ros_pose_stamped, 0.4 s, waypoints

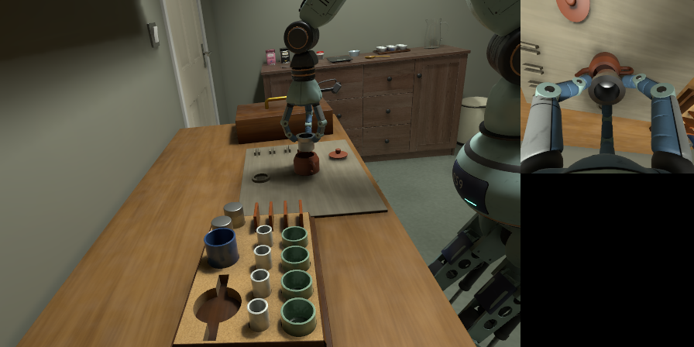R 420 -142 117, 2 0 -100, 31 95 1, 49, tips 0 -33 146, 28 16 146, -28 16 146. Base. Camera 520 782 437, 3 -91 -41, -99 1 -11
pose: {position: {x: 0.4203, y: -0.1423, z: 0.1167}, orientation: {x: 0.158, y: 0.987, z: 0.003, w: 0.008}}
gripper: {position: 0.0492}
thumb: {thumb_x: 0.0000, thumb_y: -0.0334, thumb_z: 0.1465}
index: {index_x: 0.0280, index_y: 0.0160, index_z: 0.1461}
middle: {middle_x: -0.0281, middle_y: 0.0158, middle_z: 0.1460}
base: {forward: 0.0000, left: 0.0000, turn_left: 0.000}

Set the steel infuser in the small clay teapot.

pose: {position: {x: 0.4227, y: -0.1469, z: 0.1107}, orientation: {x: 0.157, y: 0.988, z: 0.000, w: 0.010}}
gripper: {position: 0.0353}
thumb: {thumb_x: 0.0000, thumb_y: -0.0243, thumb_z: 0.1439}
index: {index_x: 0.0163, index_y: 0.0098, index_z: 0.1426}
middle: {middle_x: -0.0162, middle_y: 0.0098, middle_z: 0.1425}
base: {forward: -0.0001, left: 0.0000, turn_left: 0.000}
